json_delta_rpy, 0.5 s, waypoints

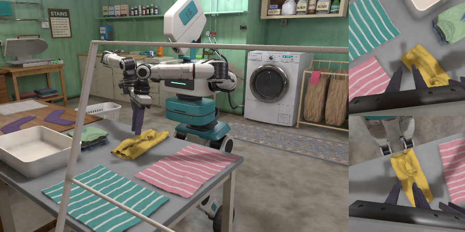R 418 -43 132, -5 14 -99, 43 90 11, 38. L 550 83 127, 12 -13 -99, -41 -91 7, 33. Base. Camera 1339 941 553, -74 -60 -30, -63 78 -1

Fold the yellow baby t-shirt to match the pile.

{"right": {"position": {"x": 74.9, "y": -12.1, "z": -15.2}, "rotation": {"roll": 4.4, "pitch": 5.3, "yaw": -21.3}}, "left": {"position": {"x": 14.9, "y": 3.2, "z": -19.3}, "rotation": {"roll": -3.5, "pitch": -2.7, "yaw": -21.0}, "grip": 0.29}, "base": {"forward": -0.1, "left": 0.0, "turn_left": 0.0}}
